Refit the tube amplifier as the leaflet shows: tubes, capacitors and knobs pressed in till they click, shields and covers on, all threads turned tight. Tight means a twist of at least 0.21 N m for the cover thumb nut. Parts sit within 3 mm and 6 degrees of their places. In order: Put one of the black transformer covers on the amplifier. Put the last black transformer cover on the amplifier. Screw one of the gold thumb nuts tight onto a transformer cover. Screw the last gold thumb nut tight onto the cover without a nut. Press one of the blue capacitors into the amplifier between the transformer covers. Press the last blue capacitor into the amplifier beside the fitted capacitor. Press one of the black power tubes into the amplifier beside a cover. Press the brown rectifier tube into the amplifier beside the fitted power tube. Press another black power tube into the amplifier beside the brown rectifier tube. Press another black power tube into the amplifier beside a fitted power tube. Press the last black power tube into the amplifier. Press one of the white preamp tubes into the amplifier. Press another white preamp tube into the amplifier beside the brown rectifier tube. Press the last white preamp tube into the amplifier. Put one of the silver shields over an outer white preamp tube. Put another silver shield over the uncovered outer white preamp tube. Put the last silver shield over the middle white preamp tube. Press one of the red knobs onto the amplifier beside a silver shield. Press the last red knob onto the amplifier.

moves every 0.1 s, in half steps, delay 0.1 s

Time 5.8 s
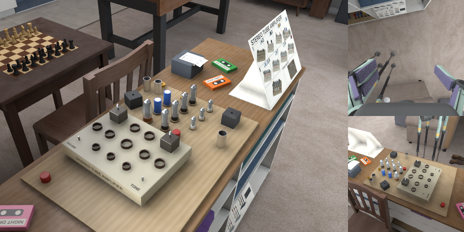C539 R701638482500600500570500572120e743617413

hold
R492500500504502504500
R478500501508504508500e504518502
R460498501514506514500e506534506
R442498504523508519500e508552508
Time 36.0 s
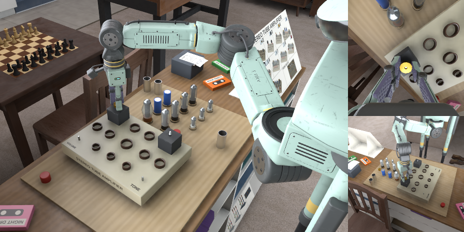C539 R461665472500600501530501405025e551608469

hold
R500500500500500500500
hold
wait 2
R500502498500496500511
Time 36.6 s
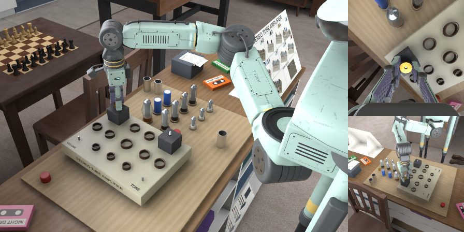C539 R461665472500600501529501404025e551608469

R502502496498490500500
R502504496498480500500
R502504496500464500500
R502504496500432498500
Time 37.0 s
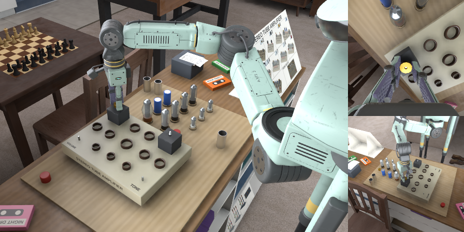C539 R461665472500600501538501407025e551608469

R502504496498402498500e498518506
R500502498498386500500
R502500502500386500500
R502500502500384500500e498522506
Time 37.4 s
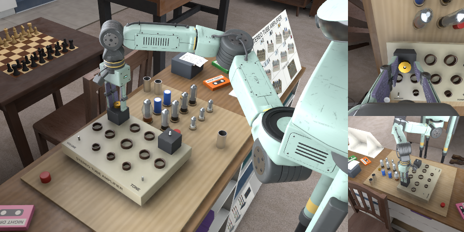C539 R461665472500600500588500452036e551612470

R500500500500386500500
R500500500500386500500e496516504
R500502502500386500500
R500502502500388500500e496516504
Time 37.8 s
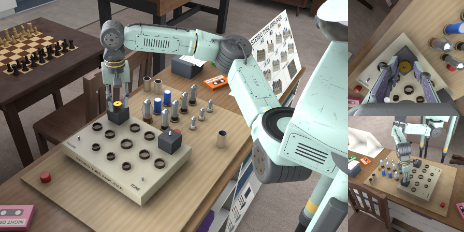C539 R461665472500600500596500530036e551616471

R498500502500384500500
R498500500502384500500e496512502
R500500500502386500500
R500500500500384500500e494508500
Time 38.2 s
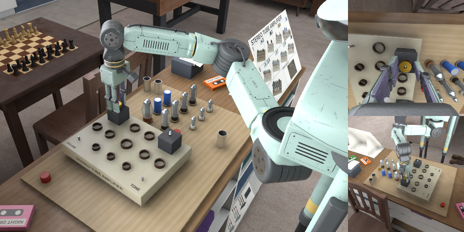C539 R461665472500600500544500590036e550620472

R498500500500386500500
R498500500500384500500e494508500
R500500498500384500500
R500502500500384500500
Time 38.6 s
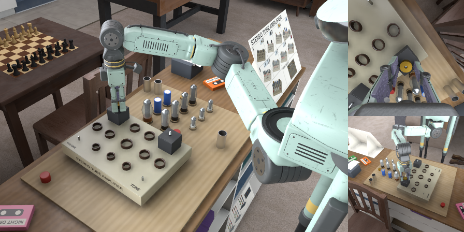C539 R461665472500600500465500594036e550622472

R498502500500386500500e498512502
R498500500500384500500e504484498
R500500498502384500500e504480498
R500500498502386500500e500492498
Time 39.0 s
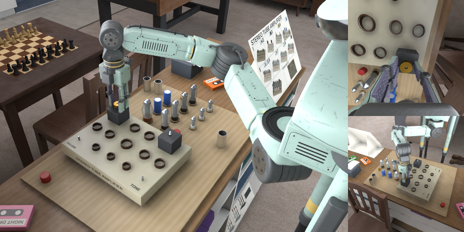C539 R461666472500600500408500540036e549623473

R500500498500388500500
R500500500500384500500e500512502
R500500500500384500500
R500500500500384500500e498490498
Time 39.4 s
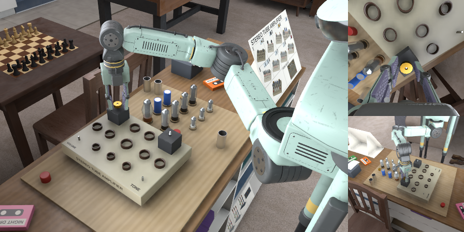C539 R461665472500600500408500461036e549624473

R500502498500386500500e504484498
R502500500500386500500e502486498
R502500498500392500479
R500500500500428500500
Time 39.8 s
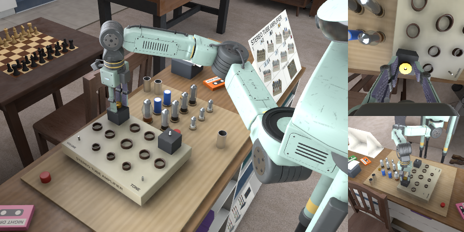C539 R461666472500600500455500410036e550622472

hold
R500500500500508500500
R500500498500534500500e502494500
R500500498500570500500
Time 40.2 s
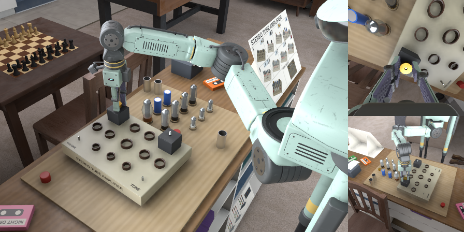C539 R461666472500600500480500402025e549623473

R498500498500598500500e504488498
R498500498500614500500e502484496
R498500500500618500500
R500500500500614500500e504488498
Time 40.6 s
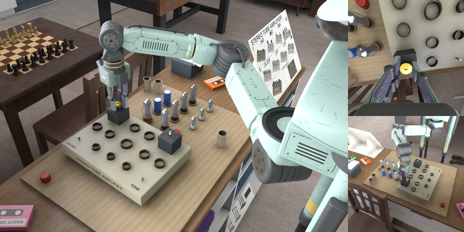C539 R461666472500600500423500436025e550621472

R500500502500618500500e502480496
R500500502500614500500
R500500502500616500500e504482496
R502500502500618500500
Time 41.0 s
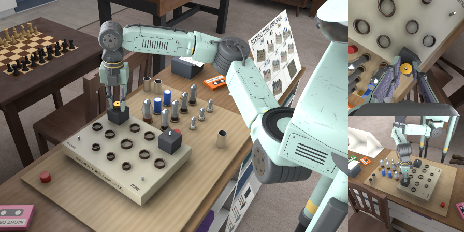C539 R461666472500600500400500502025e550618472

R502500504500614500500e506482496
R504500504500616500500
R504500504500616500500e508480496
R506500502500618500500
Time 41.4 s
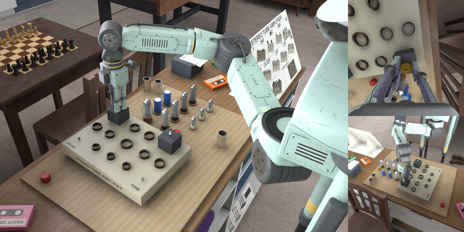C539 R460666472500600500442500581025e550615471

R506500502500618500500e508474494
R506500502500618498500
R508500500500618498500
R508500500500616498500e504498500
